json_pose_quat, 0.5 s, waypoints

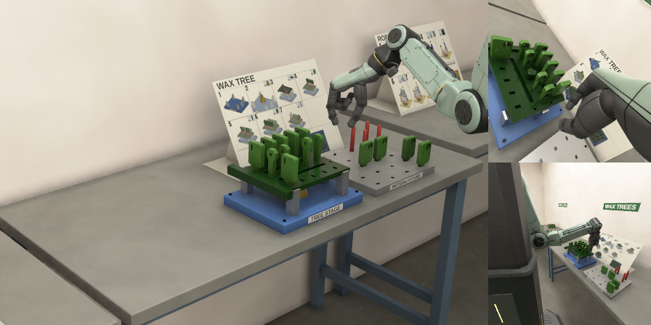R 253 -492 180, 5 -3 -100, 86 -51 6, 11, tips 20 35 149, 21 77 150, 8 52 90, -13 49 80. Base. Camera 1071 1332 863, -26 -89 -38, -96 28 2
{"arm": {"position": [0.253, -0.492, 0.180], "rotation": [0.025, 0.869, 0.495, 0.013], "gripper": 0.011, "thumb": [0.020, 0.035, 0.149], "index": [0.021, 0.077, 0.150], "middle": [0.008, 0.052, 0.090], "ring": [-0.013, 0.049, 0.080]}, "base": [0.000, 0.000, 0.000]}

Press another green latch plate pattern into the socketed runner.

{"arm": {"position": [0.168, -0.558, 0.153], "rotation": [0.027, 0.955, 0.295, 0.008], "gripper": 0.010, "index": [0.020, 0.077, 0.150], "ring": [-0.013, 0.048, 0.079]}}
